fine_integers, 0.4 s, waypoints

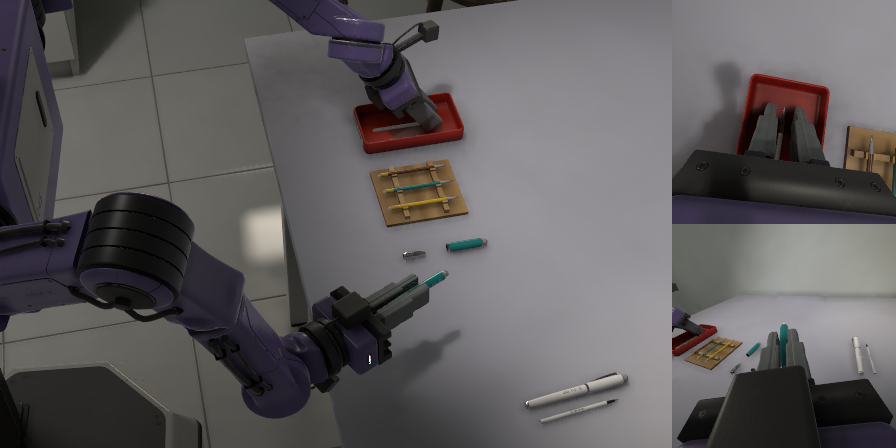R 583 -179 895, 85 53 -1, 53 -84 8, 10. L 669 265 773, 56 8 -82, 13 -99 0, 20. Camera 423 -1019 1983, 5 66 -75, 100 -8 -1
58309,-17917,89504,-19152,-6413,-19489,1046,66929,26458,77270,-29535,-1951,-9205,2035

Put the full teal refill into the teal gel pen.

58304,-17920,89513,-19137,-6410,-19500,7,66065,21680,81465,-29532,-1956,-9218,2035
